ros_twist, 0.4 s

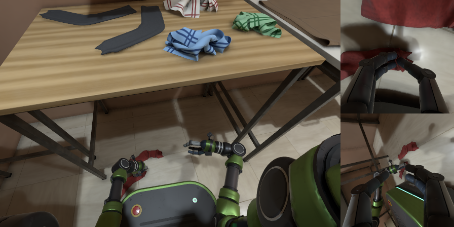R 396 -158 281, 30 76 -57, -21 -53 -82, 34, tips 0 -26 145, 12 25 147, -12 25 147. L 376 144 22, 0 -1 -100, 28 -96 1, 0, tips 0 8 142, 12 -9 144, -12 -8 144. Base. Head -9 54. Camera 103 -11 1042, 57 -9 -81, -15 -99 0

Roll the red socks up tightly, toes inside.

right_twist: {linear: {x: 0.000, y: 0.000, z: 0.000}, angular: {x: 0.00, y: 0.00, z: 0.00}}
right_gripper: {position: 0.034}
right_thumb: {thumb_x: 0.000, thumb_y: 0.000, thumb_z: 0.000}
right_index: {index_x: 0.000, index_y: 0.000, index_z: 0.000}
right_middle: {middle_x: 0.000, middle_y: 0.000, middle_z: 0.000}
left_twist: {linear: {x: 0.030, y: -0.002, z: 0.087}, angular: {x: 0.00, y: 0.00, z: -0.07}}
left_gripper: {position: 0.000}
left_thumb: {thumb_x: 0.000, thumb_y: -0.007, thumb_z: 0.001}
left_index: {index_x: 0.000, index_y: 0.004, index_z: 0.000}
left_middle: {middle_x: 0.000, middle_y: 0.004, middle_z: 0.000}
cmd_vel: {linear: {x: 0.000, y: 0.000}, angular: {z: 0.000}}
head: {pan: 0.00, tilt: 0.00}
